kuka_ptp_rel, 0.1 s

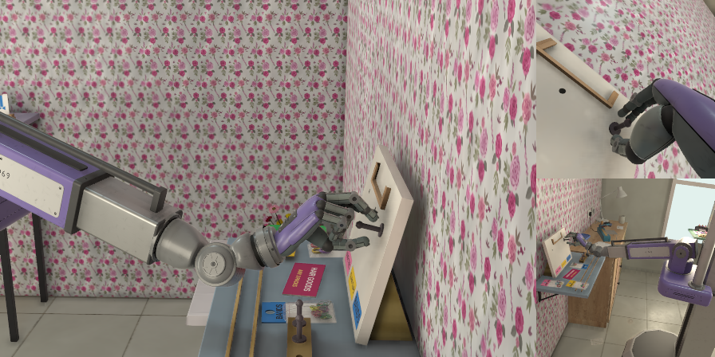R joints 11 72 122 154 -45 -153, 830 -60 169, 96 15 -24, 23 4 97, 28, tips 15 26 122, 23 70 123, 6 70 123, -9 31 78, -18 32 69. Torso joints 591. Base. Camera 905 -1092 552, -20 94 -28, 98 21 0

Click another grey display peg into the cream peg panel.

PTP_REL {A1 0.90, A2 0.09, A3 -9.3, A4 -2.64, A5 -0.38, A6 2.36}
